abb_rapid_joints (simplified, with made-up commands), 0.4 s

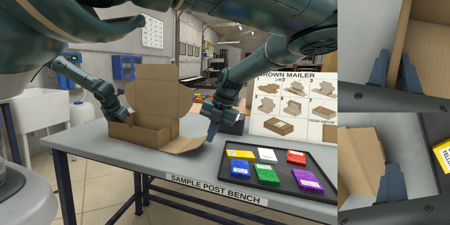R joints 78 49 -101 84 96 -60 36, 499 -243 911, 2 25 -97, -6 -97 -25, 0. L joints 79 32 -116 99 34 -63 86, 522 155 886, 56 9 -82, -7 -99 -16, 18. Torso joints 494. Base. Camera -108 -389 1157, 87 43 -25, 45 -89 0
T_ROB_R: MoveAbsJ [77.7,48.8,-100.7,84.3,96.3,-60.5,35.6], v10, fine, tool0;
T_ROB_R: g_MoveTo 0.0;
T_ROB_L: MoveAbsJ [78.6,32.4,-115.6,99.3,34.1,-62.5,86.1], v10, fine, tool0;
T_ROB_L: g_MoveTo 18.2;
Set_torso [494.2];
Set_base [0.0,0.0,0.0];

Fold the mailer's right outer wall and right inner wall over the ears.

T_ROB_R: MoveAbsJ [73.2,50.7,-95.8,81.8,109.6,-55.7,24.0], v80, fine, tool0;
T_ROB_L: MoveAbsJ [77.1,31.0,-116.3,97.6,31.7,-63.4,87.8], v20, fine, tool0;
T_ROB_L: g_MoveTo 13.8;
